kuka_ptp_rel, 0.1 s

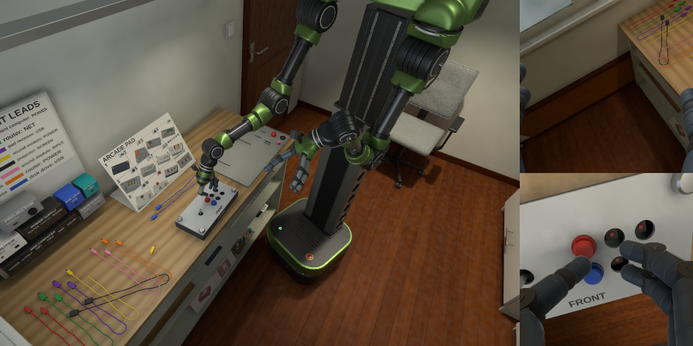R joints 2 21 55 12 -46 157, 612 -232 99, -14 -4 -99, -96 -25 14, 24, tips 0 -22 146, 12 20 147, -12 20 147. L joints 0 8 133 34 -98 69, 597 165 522, 85 5 -53, -16 -93 -34, 126, tips 0 75 145, 12 -75 147, -12 -74 146. Torso joints 825. Base. Camera 1092 574 1184, -49 -50 -72, -76 65 7

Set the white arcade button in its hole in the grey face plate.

R: PTP_REL {A1 0.99, A2 -2.41, A3 3.47, A4 0.76, A5 -0.89, A6 -1.73}
R: GRIP(27.2)
L: PTP_REL {A1 -0.03, A2 -0.02, A3 0.06, A4 -0.02, A5 -0.01, A6 0.02}
